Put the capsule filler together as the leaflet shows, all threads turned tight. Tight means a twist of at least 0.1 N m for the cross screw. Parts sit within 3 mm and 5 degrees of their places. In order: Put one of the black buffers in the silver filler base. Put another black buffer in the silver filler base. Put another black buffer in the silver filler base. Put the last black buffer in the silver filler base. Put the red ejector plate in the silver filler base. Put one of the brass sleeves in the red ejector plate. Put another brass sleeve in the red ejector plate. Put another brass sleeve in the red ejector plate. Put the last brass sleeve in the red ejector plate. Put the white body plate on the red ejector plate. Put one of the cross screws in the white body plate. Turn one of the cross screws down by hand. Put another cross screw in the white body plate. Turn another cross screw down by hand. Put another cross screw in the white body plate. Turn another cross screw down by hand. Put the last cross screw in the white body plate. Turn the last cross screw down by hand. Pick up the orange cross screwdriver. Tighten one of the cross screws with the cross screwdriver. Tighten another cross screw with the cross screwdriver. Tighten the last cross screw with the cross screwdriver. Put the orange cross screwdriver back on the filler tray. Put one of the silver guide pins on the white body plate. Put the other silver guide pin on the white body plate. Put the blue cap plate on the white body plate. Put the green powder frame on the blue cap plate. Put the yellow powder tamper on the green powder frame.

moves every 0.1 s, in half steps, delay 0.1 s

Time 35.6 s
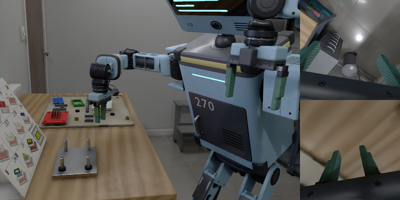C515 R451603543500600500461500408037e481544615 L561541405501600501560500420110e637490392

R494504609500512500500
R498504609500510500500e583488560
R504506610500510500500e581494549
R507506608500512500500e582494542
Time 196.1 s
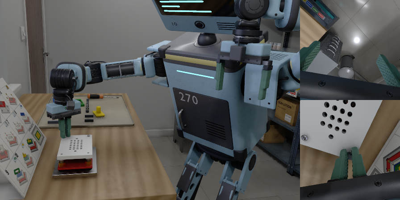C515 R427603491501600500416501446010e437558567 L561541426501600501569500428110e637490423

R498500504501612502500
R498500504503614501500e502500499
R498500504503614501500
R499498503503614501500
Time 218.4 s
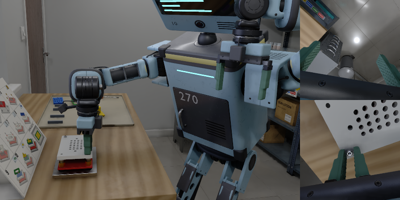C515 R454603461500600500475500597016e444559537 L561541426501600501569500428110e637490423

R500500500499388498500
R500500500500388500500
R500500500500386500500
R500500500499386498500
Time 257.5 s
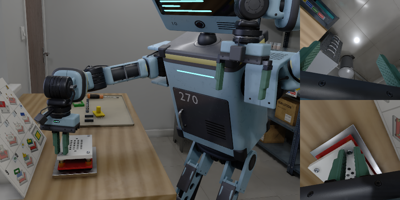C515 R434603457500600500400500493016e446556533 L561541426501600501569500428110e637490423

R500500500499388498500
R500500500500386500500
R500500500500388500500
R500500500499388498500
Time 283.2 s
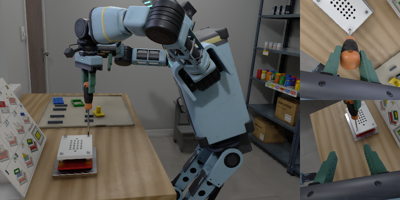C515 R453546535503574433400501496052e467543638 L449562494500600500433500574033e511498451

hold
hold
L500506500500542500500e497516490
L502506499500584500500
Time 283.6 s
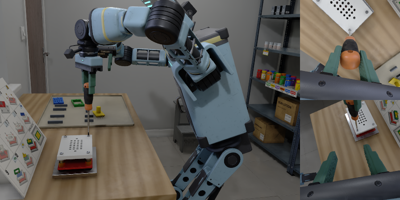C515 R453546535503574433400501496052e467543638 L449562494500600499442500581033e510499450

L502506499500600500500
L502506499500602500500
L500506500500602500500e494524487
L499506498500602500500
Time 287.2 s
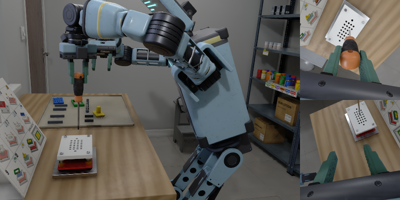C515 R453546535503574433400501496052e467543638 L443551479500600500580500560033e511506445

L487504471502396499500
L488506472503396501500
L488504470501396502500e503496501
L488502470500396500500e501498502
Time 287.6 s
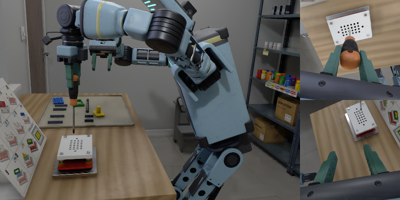C515 R453546535503574433400501496052e467543638 L441552473500600500516500599033e512504446

L488504470500396500500e499496503
L488502472500396500500e500492504
L490504471500396500500e500492504
L488504470503398501500e499492505
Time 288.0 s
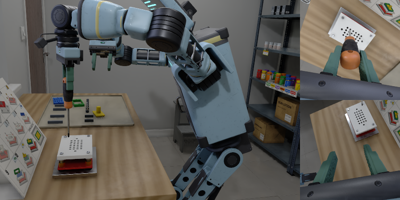C515 R453546535503574433400501496052e467543638 L438553467500600500442500582033e512503446

L488504470501398502500e499494505
L488504470500398500500
L488504472500402500500
L490500476501410502500
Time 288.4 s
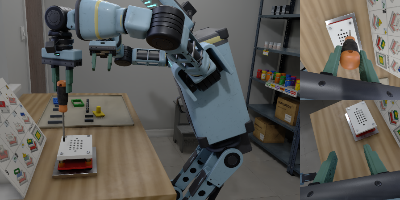C515 R453546535503574433400501496052e467543638 L436554460500600500402500519033e511502447

L493502481501432502500
L496502486500454500500
L499500494502476499500
L499500498
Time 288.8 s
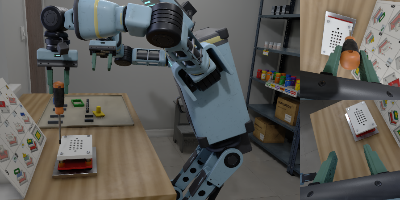C515 R453546535503574433400501496052e467543638 L434554456500600500404500473033e511500449

hold
hold
L505514497500508500500e504512488
L509528495500514500500e507518481
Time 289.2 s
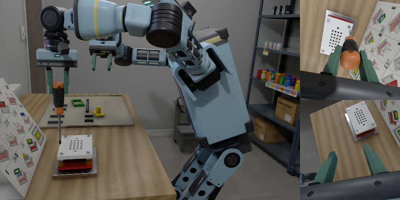C515 R453546535503574433400501496052e467543638 L434555456500600500403500474033e511500449

L506530494
L503520498
L501516502
L500514500
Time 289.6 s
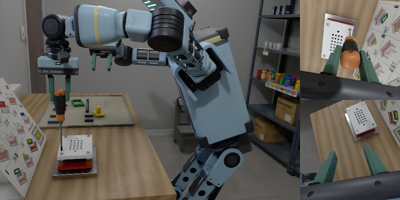C515 R453546535503574433400501496052e467543638 L436561456500600500402500479033e512503446

L500512500
L500508500
L500504500
hold
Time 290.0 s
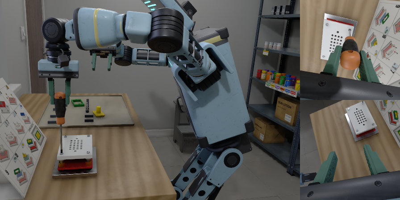C515 R453546535503574433400501496052e467543638 L436562456500600500402500479033e512503446

hold
L500504500500544500500
L500504500497586499500
L500504500497602499500e501518490
L502504499498604501500
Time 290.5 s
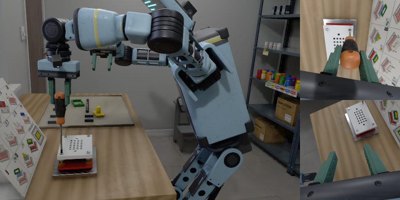C515 R453546535503574433400501496052e467543638 L436562456500600500402500519033e511505445

L502504499500606500500
L500504500500606500500
L500504500497604499500
L500504500498604501500e501518490
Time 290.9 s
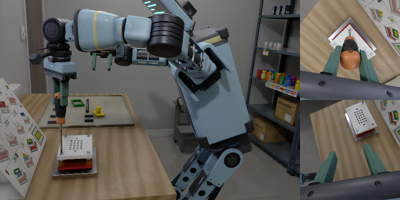C515 R453546535503574433400501496052e467543638 L436562456500600500442500582033e511507444

L502504499500606500500
L501504497500606500500
L500504500500604500500
L500504500498604501500
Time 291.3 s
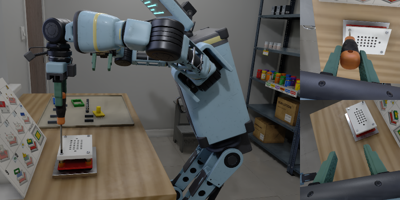C515 R453546535503574433400501496052e467543638 L436562456500600500515500599033e511510443

L500504500498606501500e499516491
L499506498500606500500
L499506498500604500500
L499506498500598500500
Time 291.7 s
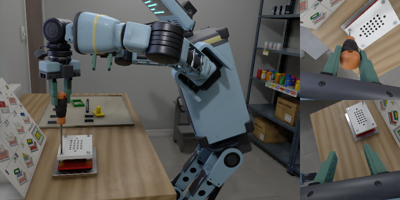C515 R453546535503574433400501496052e467543638 L436562455500600499580500561033e511512442

L500506500500564500500
hold
hold
hold
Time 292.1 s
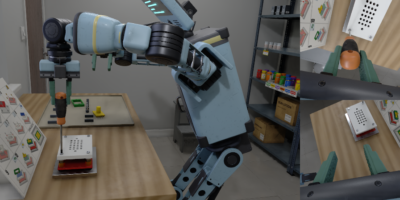C515 R453546535503574433400501496052e467543638 L436562455500600499596500529033e511512441

L500506500502500499500
L500502500502498499500
L500488500
L501470502500494500500
L509458504500474500500e505490501
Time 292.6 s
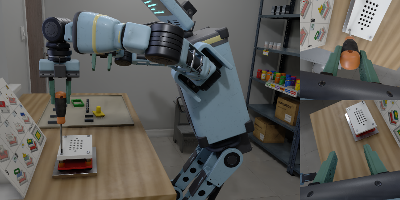C515 R453546535503574433400501496052e467543638 L436561455500600500595500530033e511512442

L516458504501450502500
L518472503503424501500
L516488504502404499500
L518496506502394499500e516494495
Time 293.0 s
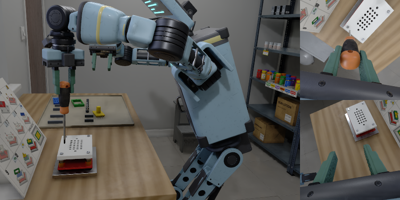C515 R453546535503574433400501496052e467543638 L439554456500600500574500568033e514509441

L520498506500392500500e521496492
L522500505502392499500e521496492
L522500505503392501500e521494492
L522502505503392501500e521494492
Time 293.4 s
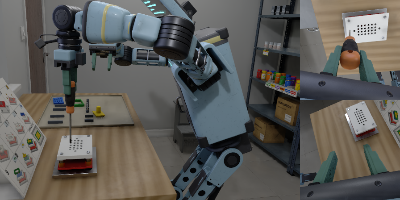C515 R453546535503574433400501496052e467543638 L444553457500600500503500600033e517508440

L522502505500392500500e520492495
L525502506502392499500e520492495
L525500506502392499500e520494495
L522500505502392499500e520494495
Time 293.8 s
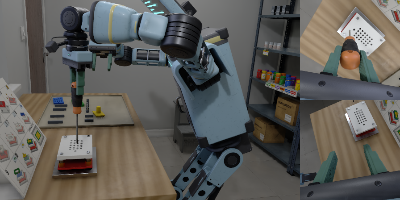C515 R453546535503574433400501496052e467543638 L449554459500600500424500565033e523506438

L522502505502392499500e518494496
L520500506500396500500e518492496
L519502505500404500500
L515500502502426499500
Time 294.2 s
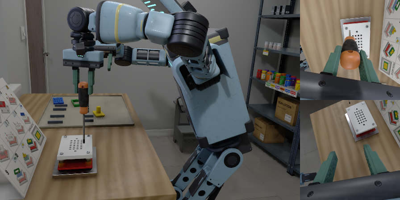C515 R453546535503574433400501496052e467543638 L454554460500600499400500494033e527504438

L511502503502450499500
L505500501500474500500
hold
hold
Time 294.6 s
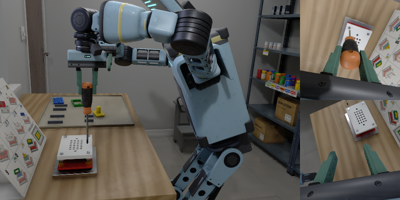C515 R453546535503574433400501496052e467543638 L455555460500600500404500471033e528504437

hold
L502514499
L503526498
L503528498
L502522499
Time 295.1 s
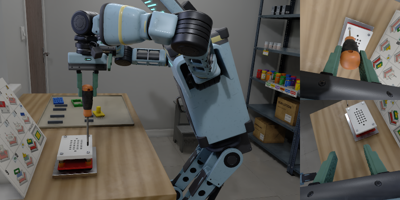C515 R453546535503574433400501496052e467543638 L455557460500600500404500471033e528505437

L501518502
L500514500
L500510500
L500508500
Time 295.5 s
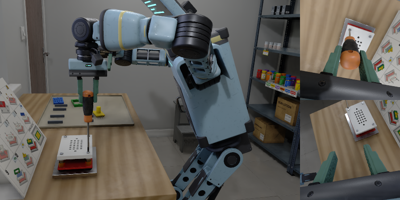C515 R453546535503574433400501496052e467543638 L456562460500600500404500471033e528506436

hold
hold
L500502500500542500500
L500504500500584500500e499520491
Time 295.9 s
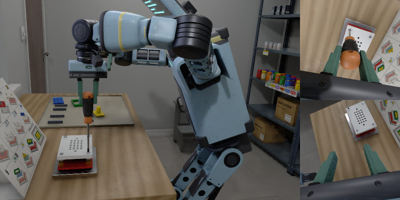C515 R453546535503574433400501496052e467543638 L456562460500600500404500471033e528506436

L500504500500600500500
L500504500500600500500
L500504500498600501500
L501504502498602501500
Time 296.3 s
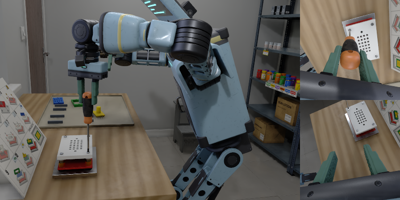C515 R453546535503574433400501496052e467543638 L456562460500600500411500545033e528510435

L500504500500602500500
L500504500500602500500e499516494
L500504500500600500500
L500504500500602500500
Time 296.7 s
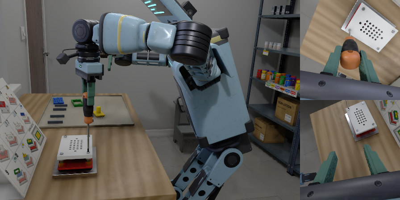C515 R453546535503574433400501496052e467543638 L456562460500600500456501590033e528511434

L500504500500602500500
L500504500500600500500e499516494
L500504500501600502500
L500504500501602502500
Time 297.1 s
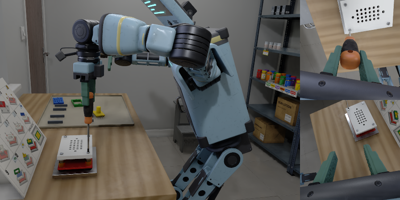C515 R453546535503574433400501496052e467543638 L456562460500600499537501593033e527514433

L500504500500602500500
L500506500500594500500
L499506498500562500500
hold
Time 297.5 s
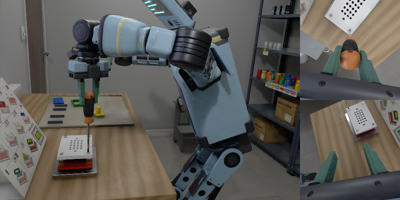C515 R453546535503574433400501496052e467543638 L456562460500600499585500553033e527515433

hold
hold
L498506501500498500500
L498502501500496500500
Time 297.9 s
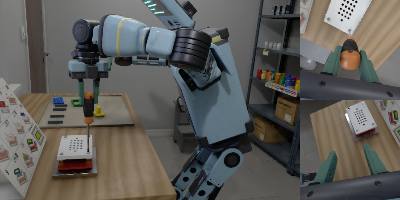C515 R453546535503574433400501496052e467543638 L456562460500600500589500545033e527514433

L498488501501496502500
L498470504501494502500
L491450512501484502500e488480512
L481442523500468500500e476470522
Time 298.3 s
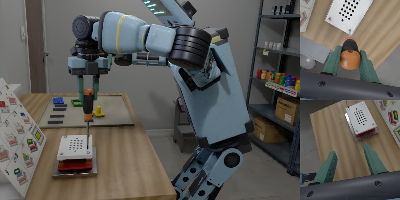C515 R453546535503574433400501496052e467543638 L456558461500600500587500549033e527513433

L474458530500438500500
L470478532500410500500
L467494534503398501500
L463502539503396501500
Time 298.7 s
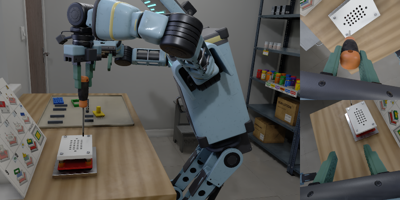C515 R453546535503574433400501496052e467543638 L450551467500600499552500586033e522506439

L460506543501394502500e462474537
L462506544500394500500
L462508544503394501500
L460508543503394501500
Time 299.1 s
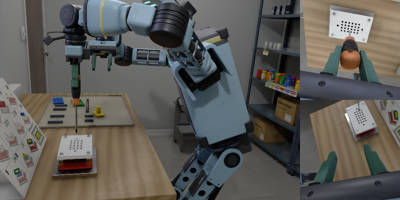C515 R453546535503574433400501496052e467543638 L441552477500600500467500594033e512498449

L460508543503394501500e462476549
L460506543500396500500e461486547
L462506542500400500500e458504535
L466506540503408501500e458524519
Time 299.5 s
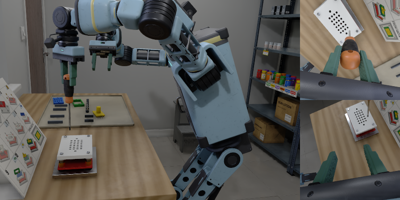C515 R453546535503574433400501496052e467543638 L432554486500600499411500545033e504495459

L474504530503430501500e466530506
L483506518500452500500e475530501
L491500508500476500500
hold
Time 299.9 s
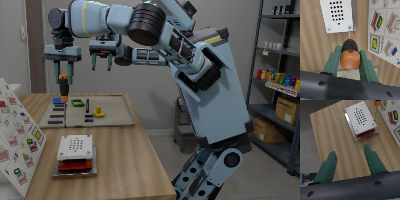C515 R453546535503574433400501496052e467543638 L428554491500600500400500508033e498501460

hold
L503500501500500500500
hold
L500500500
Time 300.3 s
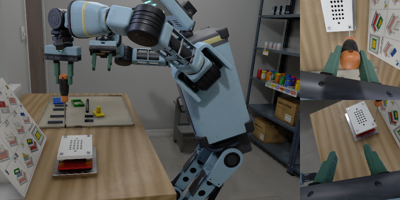C515 R453546535503574433400501496052e467543638 L428554491500600500400500508033e498501460

L499502498
L500514493500498500500
L500528488
L501530490
L501522497
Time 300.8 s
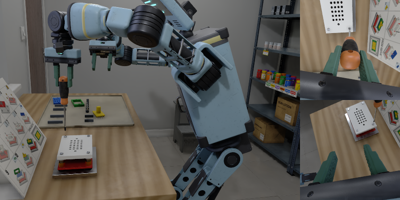C515 R453546535503574433400501496052e467543638 L428557489500600500400500507033e498502459

L500516500
L500514500
L500512500
L500508500
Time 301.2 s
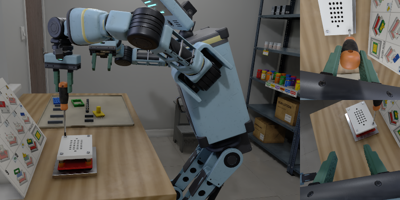C515 R453546535503574433400501496052e467543638 L428562489500600500400500507033e498503458

L500506500
hold
hold
L500506500500544500500e498514492
L500506500500590500500
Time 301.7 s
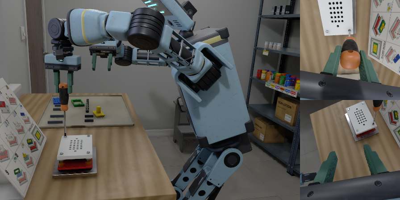C515 R453546535503574433400501496052e467543638 L428562489500600500400500507033e498503458

L500506500500610500500
L498506501498612501500e495520491
L499506503498612501500
L500506500498610501500
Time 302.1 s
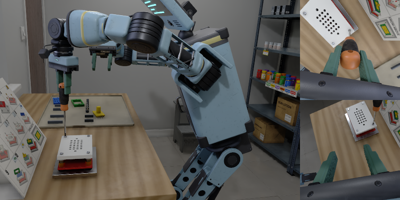C515 R453546535503574433400501496052e467543638 L428562489500600500438500578033e497507456

L500506500500612500500e499516491
L500506500500612500500
L500506500500612500500e498516492
L501506502498612501500
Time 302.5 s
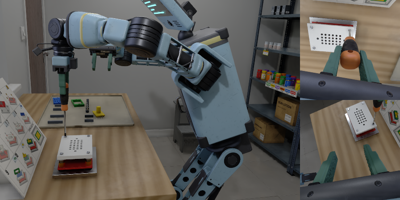C515 R453546535503574433400501496052e467543638 L428562489500600500514500599033e496510455

L501506502498612501500e498518492
L500504500500612500500
L499504498500610500500
L500504500500610500500e499514494
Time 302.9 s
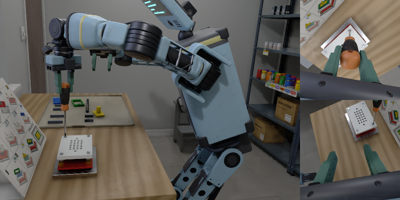C515 R453546535503574433400501496052e467543638 L429562489500600499582500557033e496512454

L500504500500612500500
L500504500500612500500
L500504500500612500500e500516493
L500504500501604502500
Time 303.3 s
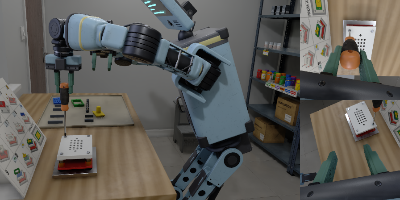C515 R453546535503574433400501496052e467543638 L429562489500600499598500480033e495515454

L499504498501566502500
L500504500500528500500
hold
hold
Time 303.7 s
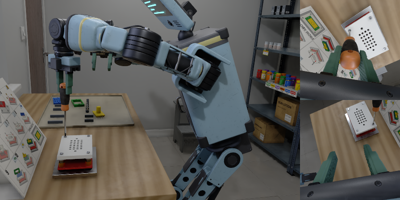C515 R453546535503574433400501496052e467543638 L429562489500600499583500444033e495515453

L498504501502498499500
L498502501502494499500
L501488502
L504470502501496502500
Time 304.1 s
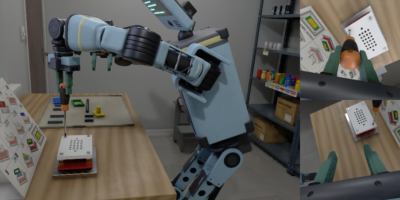C515 R453546535503574433400501496052e467543638 L429562489500600500584500446033e495515453

L511452510503488501500
L519452516506474499500e507484500
L518468517511454498500e509492495
L513486513514438496500e513496490
